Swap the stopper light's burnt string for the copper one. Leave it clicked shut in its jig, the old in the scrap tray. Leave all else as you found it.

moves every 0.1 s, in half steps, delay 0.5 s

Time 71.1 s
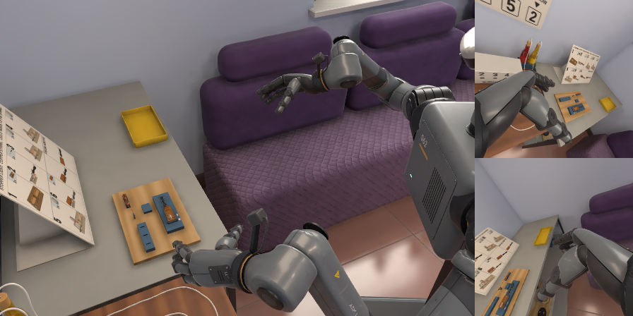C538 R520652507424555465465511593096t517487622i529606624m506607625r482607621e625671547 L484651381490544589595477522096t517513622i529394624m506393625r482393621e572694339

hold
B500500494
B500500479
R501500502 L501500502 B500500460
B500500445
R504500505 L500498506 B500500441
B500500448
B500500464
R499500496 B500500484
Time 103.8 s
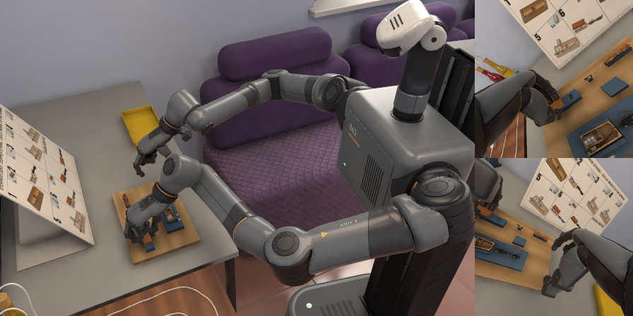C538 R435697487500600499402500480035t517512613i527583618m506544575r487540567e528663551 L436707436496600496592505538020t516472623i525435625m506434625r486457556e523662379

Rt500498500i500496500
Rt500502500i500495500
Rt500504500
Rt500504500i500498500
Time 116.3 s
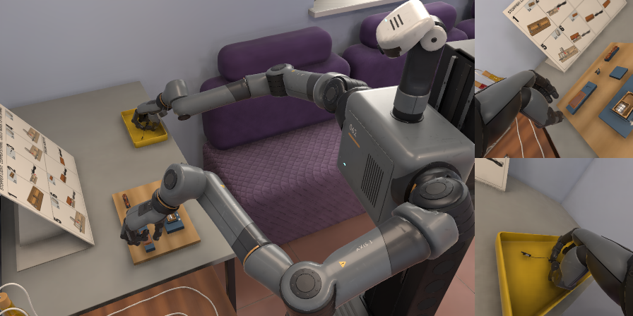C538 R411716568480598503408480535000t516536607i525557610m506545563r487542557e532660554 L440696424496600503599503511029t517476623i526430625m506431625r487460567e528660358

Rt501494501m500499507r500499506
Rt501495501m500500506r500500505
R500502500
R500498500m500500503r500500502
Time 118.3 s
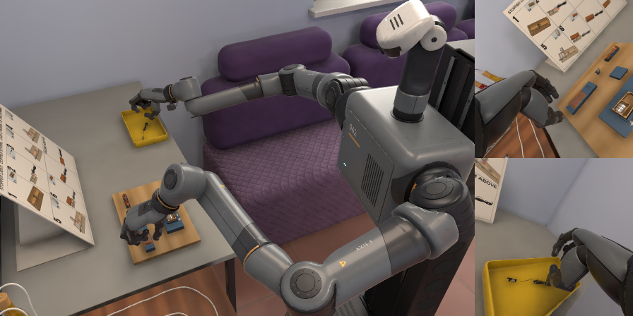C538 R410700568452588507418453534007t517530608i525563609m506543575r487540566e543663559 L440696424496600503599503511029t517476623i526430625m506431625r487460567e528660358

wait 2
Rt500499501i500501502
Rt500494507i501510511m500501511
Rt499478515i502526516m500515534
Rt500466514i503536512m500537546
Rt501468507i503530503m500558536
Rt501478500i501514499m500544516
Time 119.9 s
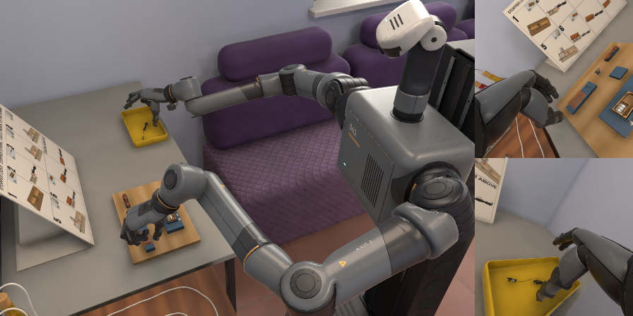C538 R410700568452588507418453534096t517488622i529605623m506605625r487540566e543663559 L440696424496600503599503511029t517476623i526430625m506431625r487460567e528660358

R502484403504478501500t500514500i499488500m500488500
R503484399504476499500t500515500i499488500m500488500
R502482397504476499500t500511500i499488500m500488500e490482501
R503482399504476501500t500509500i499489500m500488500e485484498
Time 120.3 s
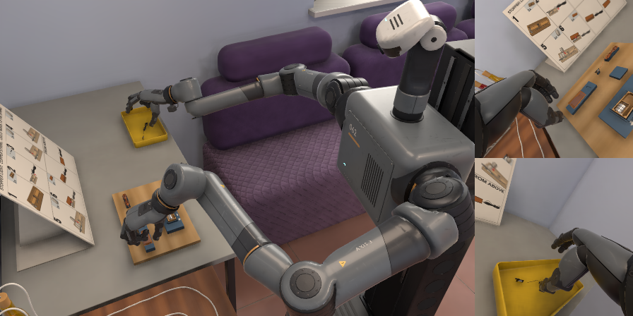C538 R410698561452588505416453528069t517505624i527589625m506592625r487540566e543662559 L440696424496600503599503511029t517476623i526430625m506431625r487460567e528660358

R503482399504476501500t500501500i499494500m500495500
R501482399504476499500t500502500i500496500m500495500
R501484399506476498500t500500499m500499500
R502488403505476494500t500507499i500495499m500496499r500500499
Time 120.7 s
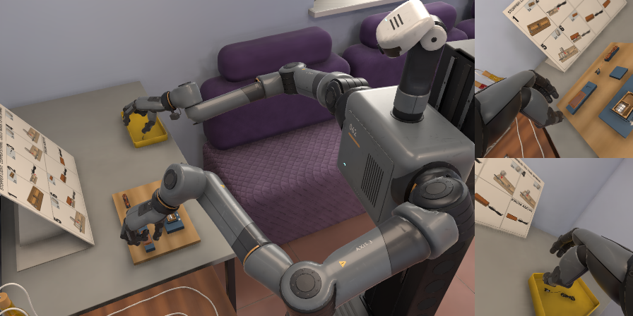C538 R411695542452588501413452514042t517519624i526577625m506579625r487540566e543662560 L440696424496600503599503511029t517476623i526430625m506431625r487460567e528660358

R501494414505478488500t500502500i500499500m500498500r500500501
R500498423507478481500t500505499i500497499m500497499r500500499
R501506427507478475500t500498500i500502500m500500501r500500501
R500510431508480472500
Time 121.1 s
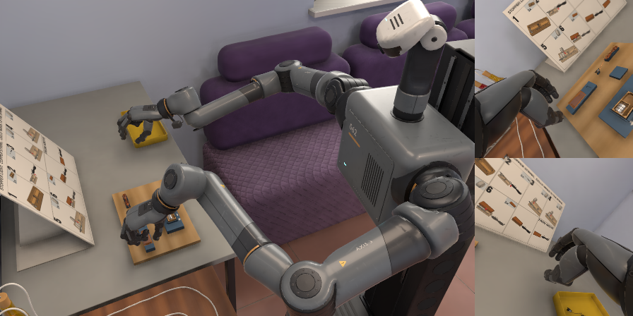C538 R411691517452588495412452495028t517524623i525568625m506569625r487540566e538659558 L440696424496600503599503511029t517476623i526430625m506431625r487460567e528660358

R500510431508480472500t500498501m500501500
R500508431508480472500
R500510431508480472500
R503512432507482475500
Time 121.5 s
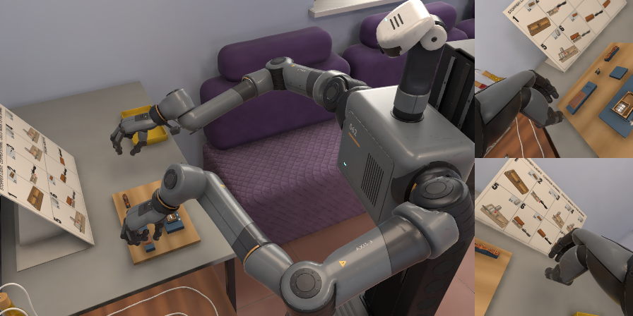C538 R412692500465593493409464478021t517528623i525565624m506567624r487540566e529653554 L440696424496600503599503511029t517476623i526430625m506431625r487460567e528660358

R506516436505488482500
R507516446503494489500
R506512465
R504508480
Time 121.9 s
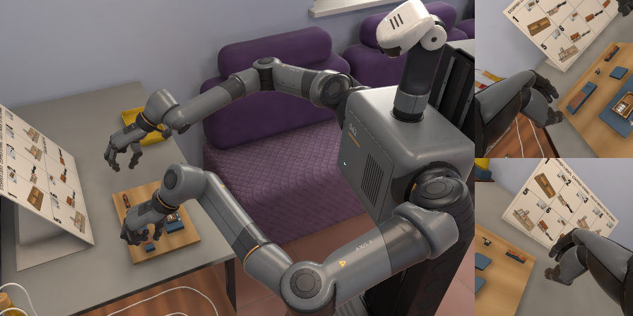C538 R412694487483598495408483465025t517526623i525567624m506567624r487540567e521652548 L440696424496600503599503511029t517476623i526430625m506431625r487460567e528660358

R503504491
hold
hold
R499508498
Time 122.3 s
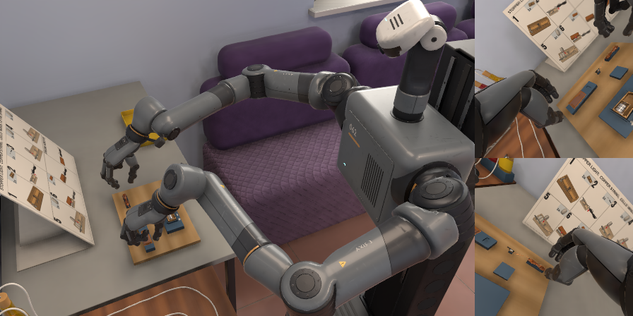C538 R414697474496600497410495457024t517526624i525567624m506568624r487540567e512653539 L440696424496600503599503511029t517476623i526430625m506431625r487460567e528660358

R500520494
R501534489
R501542489e498512494
R500538492
R499526498
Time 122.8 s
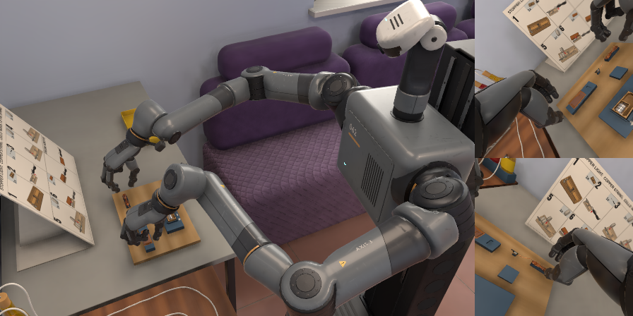C538 R415698472496600497410495457024t517526624i525567624m506568624r487540567e511654538 L440696424496600503599503511029t517476623i526430625m506431625r487460567e528660358

R500518500
R500510500
hold
R502500499
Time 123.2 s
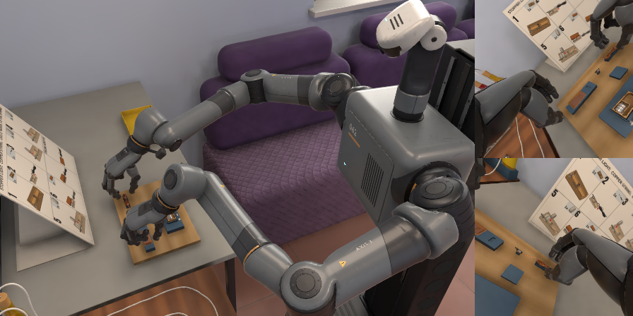C538 R415706470496600497410495457024t517526624i525567624m506568624r487540567e511657536 L440696424496600503599503511029t517476623i526430625m506431625r487460567e528660358

R502500499
hold
Rt500503500i500498500m500498500
Rt500505500i500496500m500496500
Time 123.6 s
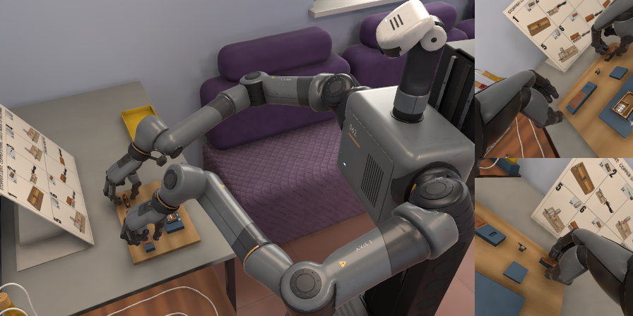C538 R414709470496600497410495457024t517526624i525567624m506568624r487540567e511658536 L440696424496600503599503511029t517476623i526430625m506431625r487460567e528660358

Rt500505500m500496500
Rt500504500i500496500m500496500
Rt500504500i500496500m500496500
Rt500504500i500496500m500496500
Rt500504500i500496500m500496500
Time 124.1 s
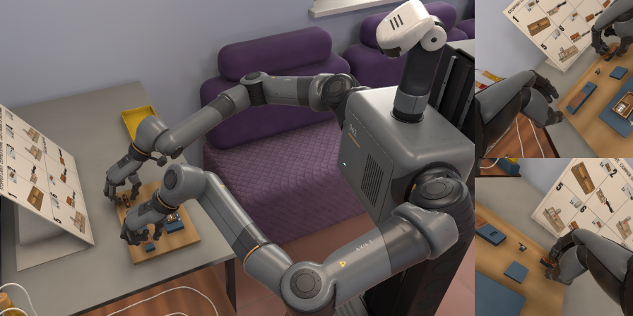C538 R415709470496600497410495457024t517527624i525567624m506567624r487540567e511658536 L440696424496600503599503511029t517476623i526430625m506431625r487460567e528660358

Rt500504500i500496500m500496500
Rt500501500i500495500m500495500
Rt500502500i500499500m500499500
Rt500506498i500498499m500499499r500500499
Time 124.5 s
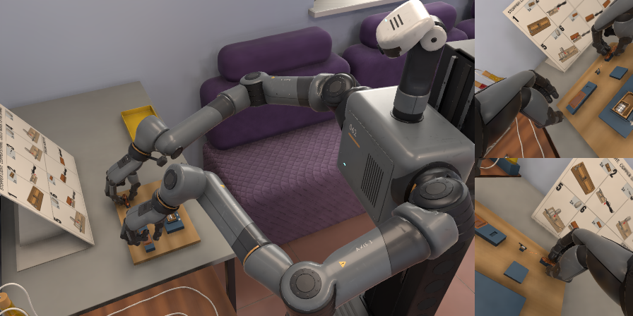C538 R415709470496600497410495457013t517533624i525562624m506562624r487540567e511658536 L440696424496600503599503511029t517476623i526430625m506431625r487460567e528660358

Rt501511496i500497498m500498498r500500497
hold
R500496500i500495498m500495498r500500497
R500494500t501508498r500500497
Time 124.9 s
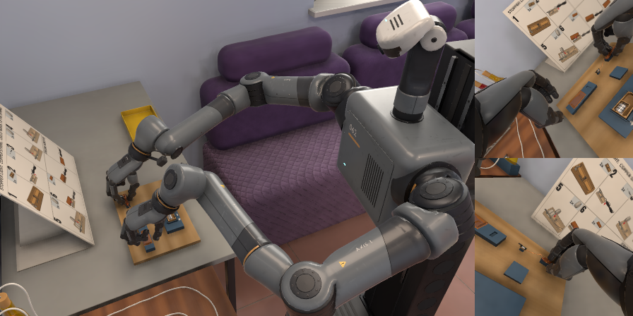C538 R415709470496600497410495457006t517535624i524558625m506558625r487540567e511658536 L440696424496600503599503511029t517476623i526430625m506431625r487460567e528660358

R500488500r500500497
R500486500r500500497
R500482500
R500478500r500500497
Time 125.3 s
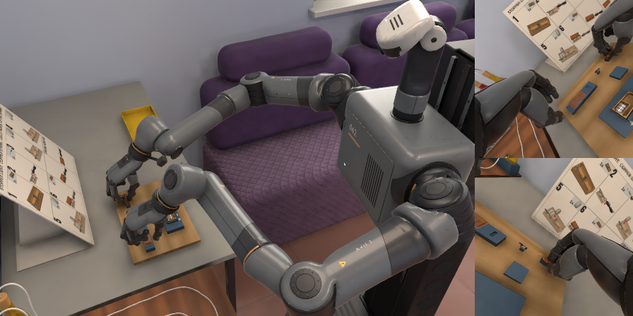C538 R415709470496600497410495457005t517537623i525558624m506558624r487540564e511658536 L440696424496600503599503511029t517476623i526430625m506431625r487460567e528660358

R501476502
R501476502
R502484499r500501498
hold
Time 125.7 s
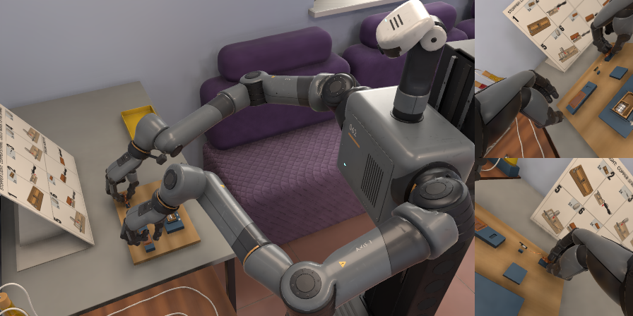C538 R414707470496600497410495457005t517537623i525558624m506558624r487540561e511657536 L440696424496600503599503511029t517476623i526430625m506431625r487460567e528660358

hold
Rr500502499
hold
R512498498501498502500
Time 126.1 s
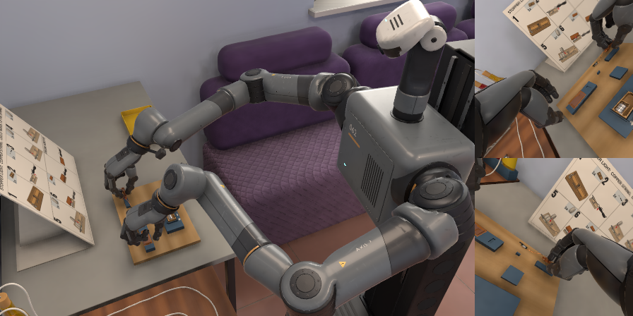C538 R414702470495600497410495457005t517537623i525558624m506558624r487540558e511655537 L440696424496600503599503511029t517476623i526430625m506431625r487460567e528660358

R526496496
R548494494502500501500
R568490490504500501500
R581488486504498501500
R583490485504498501500
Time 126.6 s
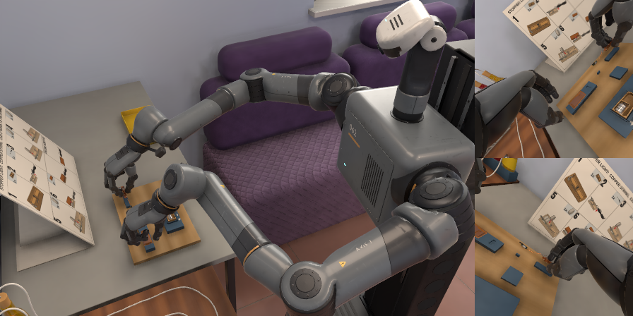C538 R415702470496600497410495457005t517537623i525558624m506558624r486543556e511655537 L440696424496600503599503511029t517476623i526430625m506431625r487460567e528660358

R576496488504500501500
R565504489504500499500e521488521
R546514492e515492514
R524520495
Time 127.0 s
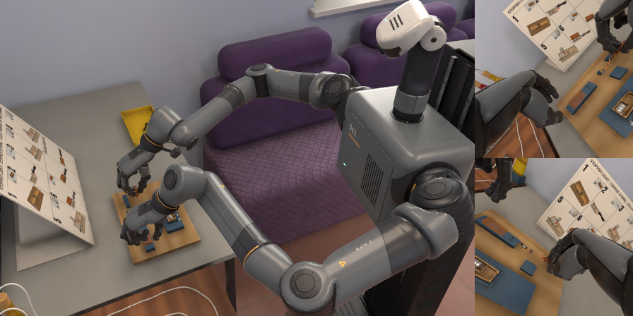C538 R426700469494600499410494456005t517537623i525558624m506558624r486543556e515654542 L440696424496600504599503511029t517476623i526430625m506431625r487460567e528660358

R510518499
R504514499
hold
R500502500
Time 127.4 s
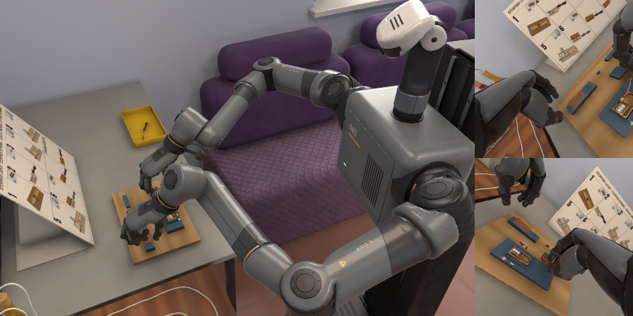C538 R441699466493600502410495456005t517537623i525558624m506558624r486543556e521652549 L440696424496600503599503511029t517476623i526430625m506431625r487460567e528660358

hold
hold
R498500501
R498502501
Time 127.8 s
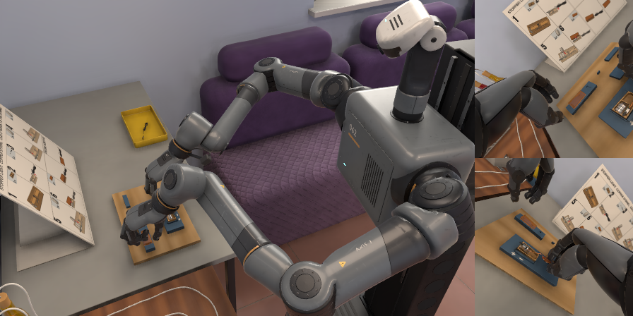C538 R444703466494600502410495456005t517537623i525558624m506558624r486543556e522653549 L440696424496600503599503511029t517476623i526430625m506431625r487460567e528660358

R498504501
R499504502
R501502502
hold
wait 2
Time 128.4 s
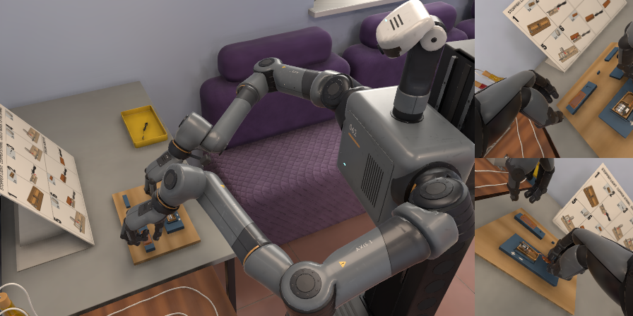C538 R443704466494600502410495456005t517537623i525558624m506558624r486543556e522653549 L440696424496600503599503511029t517476623i526430625m506431625r487460567e528660358

R499502498
R501506498
R501510498
R502510499
R500510500
R500508500
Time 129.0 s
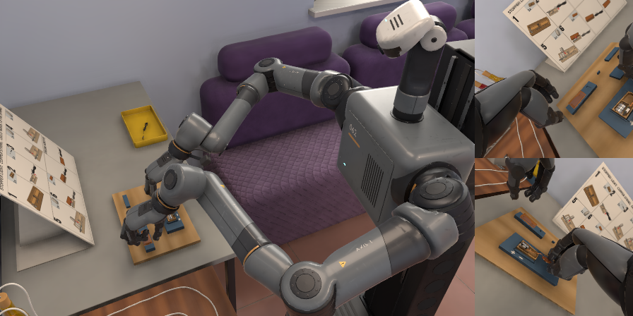C538 R443704466494600502410495456005t517537623i525558624m506558624r486543556e522653549 L440696424496600503599503511029t517476623i526430625m506431625r487460567e528660358

hold
hold
hold
Rt501505498i500498499m500498499
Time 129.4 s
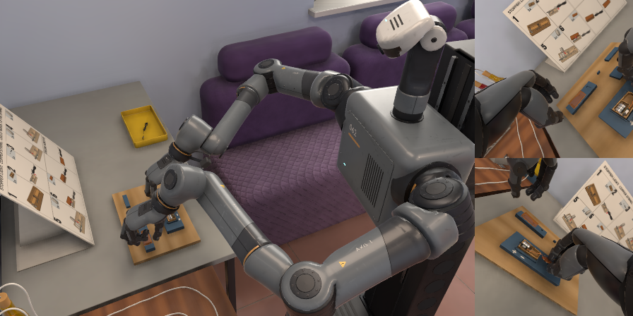C538 R443706466494600502410495456005t517537623i525558624m506558624r486543556e522654549 L440696424496600503599503511029t517476623i526430625m506431625r487460567e528660358

Rt501500500i500499500m500499500
Rt500499500i500501500m500501500
Rt500498500i500502500m500502500
Rt500498500i500503500m500503500
Rt500497500i500503500m500503500
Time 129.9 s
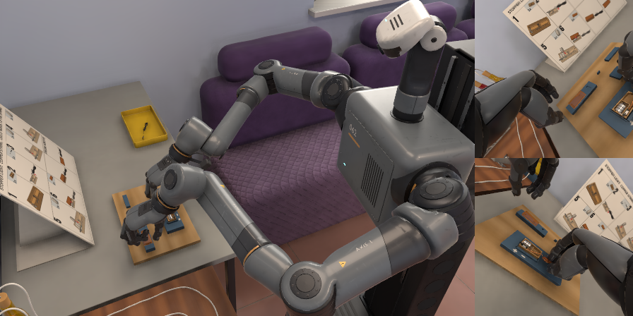C538 R443707466494600502410495456005t517537623i525558624m506558624r486543556e522655549 L440696424496600503599503511029t517476623i526430625m506431625r487460567e528660358

Rt500494500i500505500m500505500r500498504
Rr500499505
Rm500503500r500499505
Rr500499506
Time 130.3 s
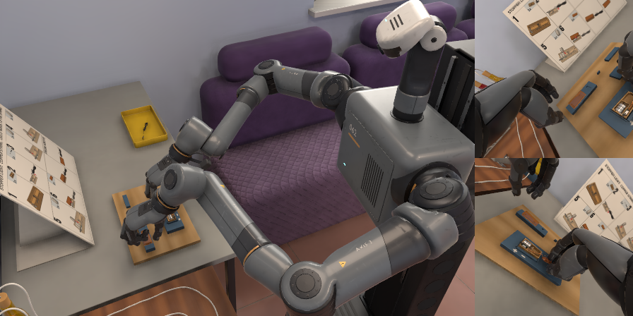C538 R443707466494600502410495456009t517534624i525560624m506559624r486543556e522655549 L440696424496600503599503511029t517476623i526430625m506431625r487460567e528660358

Rr500499505
Rr500499504
R500496500
R501486502r500500501
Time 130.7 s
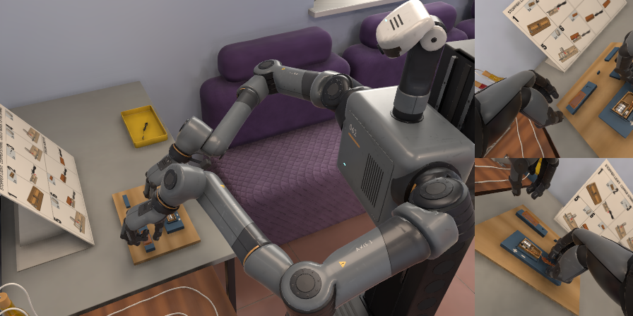C538 R443707466494600502410495456019t517529624i525565624m506564624r487542560e522655549 L440696424496600503599503511029t517476623i526430625m506431625r487460567e528660358

R496472514r500500501
R489458533
R483454549499498502500
R481458556495494504500
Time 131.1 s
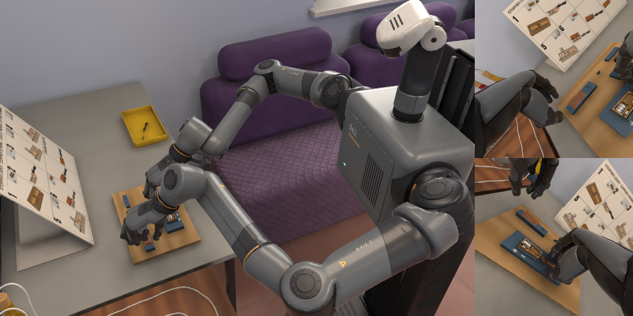C538 R443707466494600502410495456020t517528624i525565624m506565624r487541565e522655549 L440696424496600503599503511029t517476623i526430625m506431625r487460567e528660358

R485474553487490506500 L504500505500498500500
R491488540480484510500 L513502515499496502500
R497498530477480513500 L527504534497492505500
R499500525475478514500 L541508554495486510500
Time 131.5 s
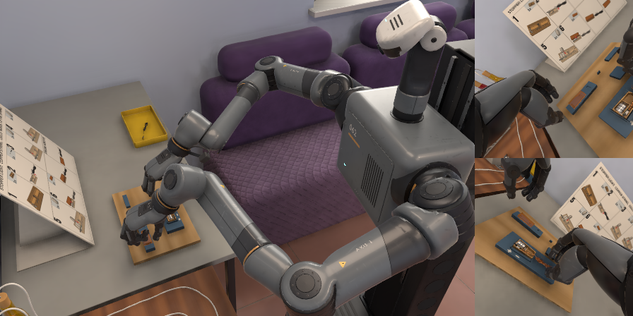C538 R442701469494600502410495456020t517528624i525565624m506565624r487540567e523651551 L440696424496600504599503511029t517476623i526430625m506431625r487460567e528660358

R499502523475480514500 L552510570493482512500e491512538
R499504523475480514500 L555512573493482512500e489512547
R497504524477482513500 L552512568495484510500e490514549
R496502520479484513500e512516505 L542514556496488507500e492514544
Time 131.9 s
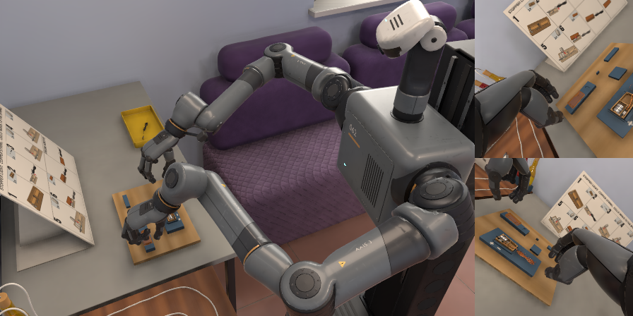C538 R439695480488599490416485448020t517528624i525565624m506565624r487540567e533642558 L442696426495600503599505513029t517476623i526430625m506431625r487460567e528661359

R498502515480484510500e512546507 L532512545497490505500e495510539
R500504515478480511500e514568506 L524512532499494502500
R497502518477480513500e515588500 L515510521
R498500515481482512500e511582495 L507506510
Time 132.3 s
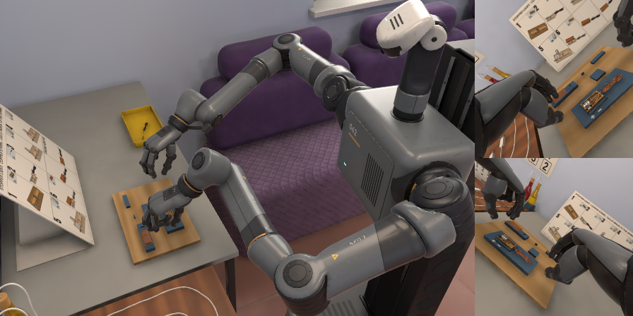C538 R438695484482594472425468441020t517528624i525565624m506565624r487540567e537637560 L451698439487599498596513523029t517476623i526430625m506431625r487460567e527664366

R500500513486488508500e506556492 L501502504500500500500
hold
R500500500498498501500
hold
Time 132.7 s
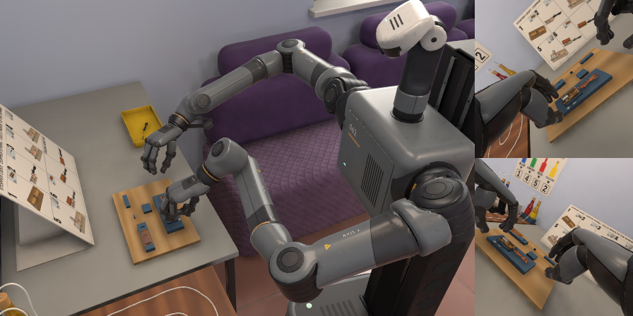C538 R437696488477585453438450439020t517528624i525565624m506565624r487540567e541650561 L459701449483598495594517530029t517476623i526430625m506431625r487460567e525667374

hold
R500500500 L500506500
L500514500498500499500
L501516502
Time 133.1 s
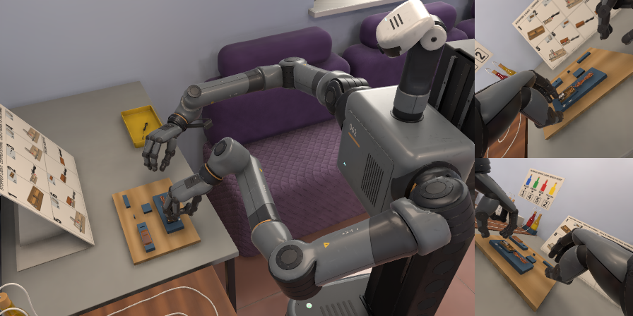C538 R437696490476580444445442440020t517528624i525565624m506565624r487540567e542657560 L459702450483598495594517531029t517476623i526430625m506431625r487460567e525666375

L501514502
L500512500
L500510500
L500510500
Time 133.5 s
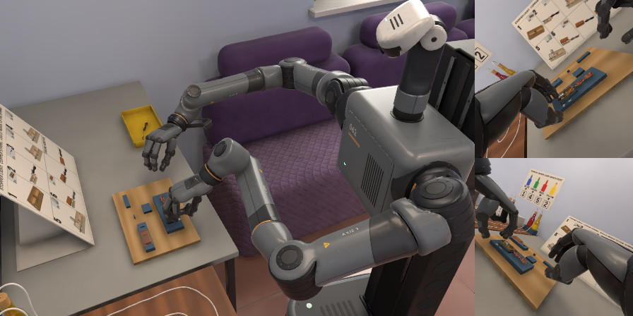C538 R437696490477580444445442440020t517528624i525565624m506565624r487540567e542657560 L459703450483598495594517530029t517476623i526430625m506431625r487460567e526667375

hold
hold
L499502498t500498500m500501500
L497492497t500494499i500502500m500503499r500500498
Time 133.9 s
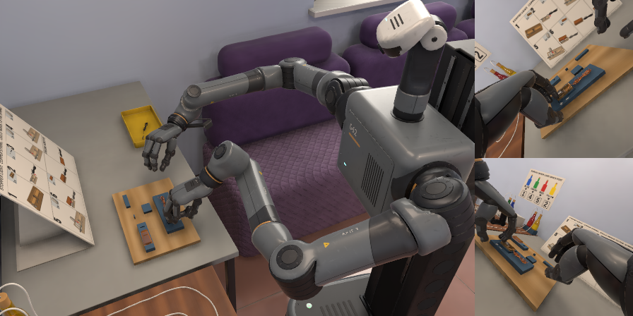C538 R437696490477580444445442440020t517528624i525565624m506565624r487540567e542657560 L459705450483598494594518530029t517476623i526430624m506431625r487460567e526668376

L486478488501498498500t500500501i500501500m500501500r500500501
L471466480503496495500t500502500r500500501
L448472468504494493500m500499500r500500501
L429482459503494491500t500501500m500499500e489474503
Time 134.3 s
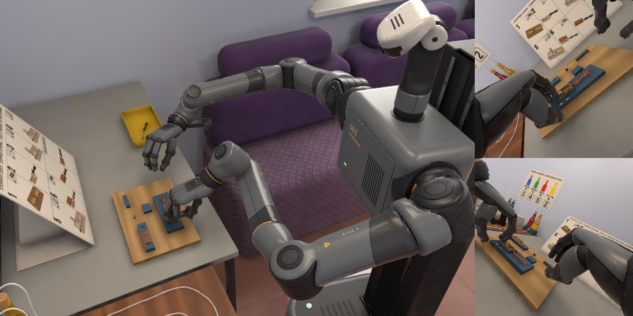C538 R437696490477580444445442440020t517528624i525565624m506565624r487540567e542657560 L459705450483598494594518530029t517476623i526430624m506431625r487460567e526668376

L420490455503492489500e488468508
L423490459505492490500
L443492469504494493500
L465494479
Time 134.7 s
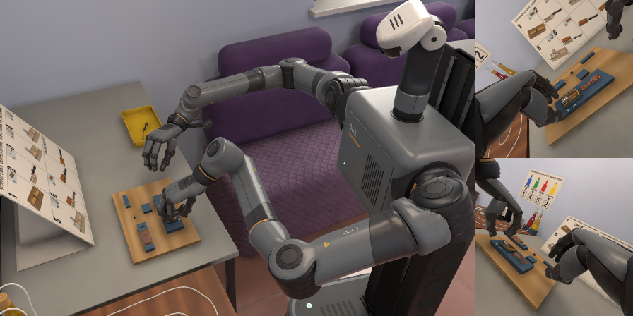C538 R437696490477580444445442440020t517528624i525565624m506565624r487540567e542657560 L453700446487599496593514533027t517475623i525432624m506432625r487460567e525665375

L484496490502498499500
hold
hold
L501510496498504501500
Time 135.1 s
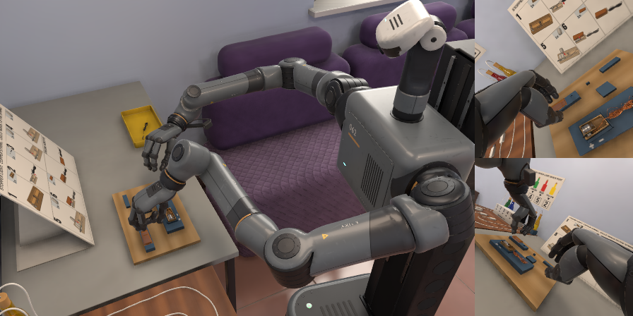C538 R437696490477580444445442440020t517528624i525565624m506565624r487540567e542657560 L439698438494600497592506538027t517475624i525431624m506431624r487460567e523660377

L502520493498506501500
L503530489500508500500
L505534488500508500500
L503532491
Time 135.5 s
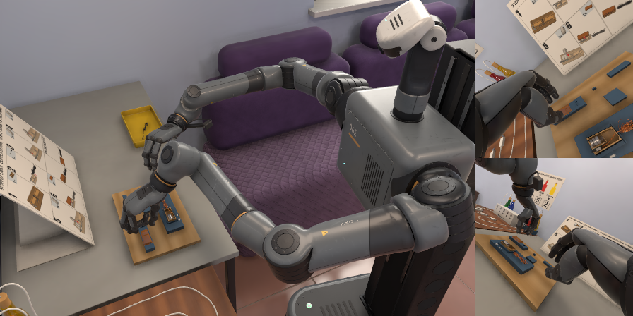C538 R437696490477580444445442440020t517528624i525565624m506565624r487540567e542657560 L436697436495600498592505539027t517475624i525431624m506431624r487460567e522659379

L501522496501502502500
L500516500
L500510500
hold
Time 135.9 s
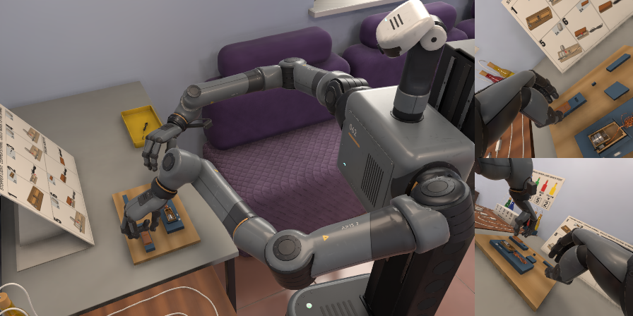C538 R437696490477580444445442440020t517528624i525565624m506565624r487540567e542657560 L436702435495600498594505535027t517475624i525431624m506431624r487460567e523661377

hold
hold
hold
Lt500497500i500502500m500503500
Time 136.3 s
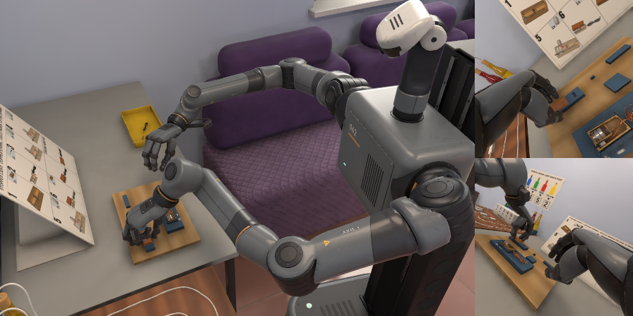C538 R437696490477580444445442440020t517528624i525565624m506565624r487540567e542657560 L436707434495600498594506533027t517475624i525431624m506431624r487460567e524664375

Lt500491500i499508500m500508500
Lt500496500i500504500m500503500
Lt500496499i500500499r500500499
Lt501495498i500499499m500499499r500500497
Lt501492498i500502500m500503499
Lr500500497
L499498498t500493499i500503500r500500497
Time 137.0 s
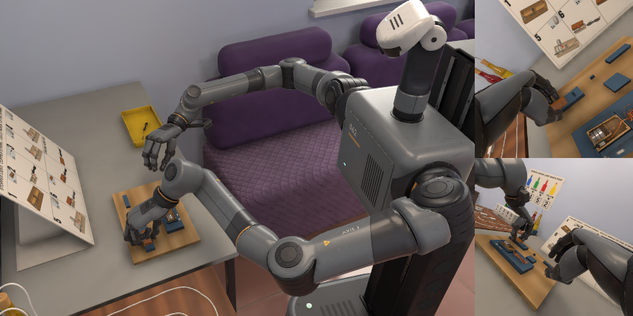C538 R437696490477580444445442440020t517528624i525565624m506565624r487540567e542657560 L436707434495600498594506533020t517472624i525436625m506436625r487460567e524664375

L500494500t500492498i500504499m500503499r500500497
L503484503t501491498m500504499r500500497
L510472512t501490497i500505498m500505498r500500497
L521468527498498501500
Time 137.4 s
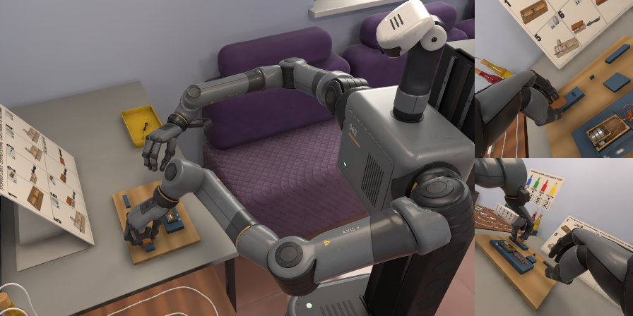C538 R437696490477580444445442440020t517528624i525565624m506565624r487540567e542657560 L436707434495600498594506533017t517470623i525436625m506436624r487460564e524664375

L533472547r500499498e493488519
L541484561499496502500e494494529
L545494568499494502500e496500537
L541504559r500499499
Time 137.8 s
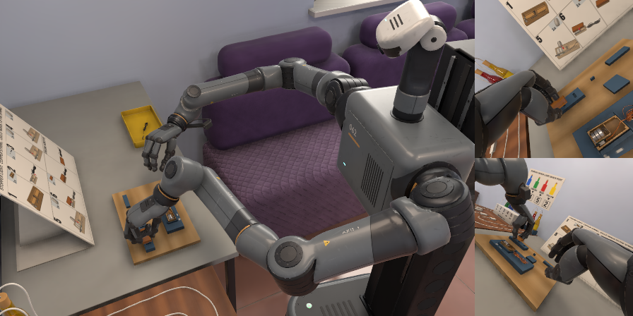C538 R437696490477580444445442440020t517528624i525565624m506565624r487540567e542657560 L437704435494600498594506533016t517469623i525436624m506436624r487460560e524663375

L531510547500498500500
L519512528
L510510514
L504504505
